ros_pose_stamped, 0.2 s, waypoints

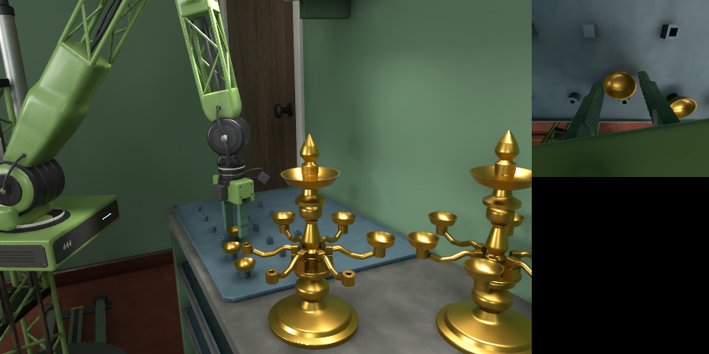R 599 -15 786, 0 0 -100, 68 -73 0, 54. Base. Camera 789 -944 1170, -11 96 -25, 99 10 -5
pose: {position: {x: 0.5993, y: -0.0150, z: 0.7856}, orientation: {x: 0.931, y: 0.365, z: 0.000, w: 0.000}}
gripper: {position: 0.0536}
base: {forward: 0.0000, left: 0.0000, turn_left: 0.000}

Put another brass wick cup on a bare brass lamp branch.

pose: {position: {x: 0.5993, y: -0.0150, z: 0.7859}, orientation: {x: 0.931, y: 0.365, z: 0.000, w: 0.000}}
gripper: {position: 0.0317}
